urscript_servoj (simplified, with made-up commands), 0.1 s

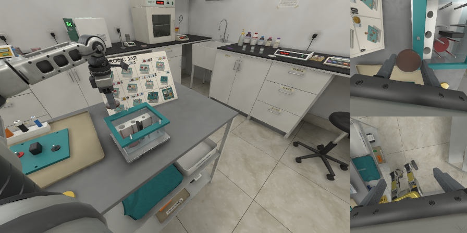R joints 140 57 -100 108 -53 111 -107, 330 -249 360, 0 0 -100, -29 -96 0, 110. L joints 88 84 -79 90 -90 99 -28, 387 503 158, 0 0 -100, -57 -82 0, 57. Torso joints 416. Base. Camera 114 43 451, 68 39 -62, 50 -86 0
right: servoj([2.4421, 0.9889, -1.7501, 1.8898, -0.9291, 1.9345, -1.8660])
right: rq_move(0)
left: servoj([1.5356, 1.4615, -1.3779, 1.5781, -1.5754, 1.7277, -0.4955])
left: rq_move(123)
set_torso([0.416])
set_base([0.000, 0.000, 0.0000])

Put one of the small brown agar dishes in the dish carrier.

right: servoj([2.4465, 0.9894, -1.7546, 1.8899, -0.9277, 1.9329, -1.8676])
left: servoj([1.6279, 1.3760, -1.4705, 1.6715, -1.5426, 1.7281, -0.2076])
left: rq_move(130)
set_base([0.000, 0.000, 0.0002])
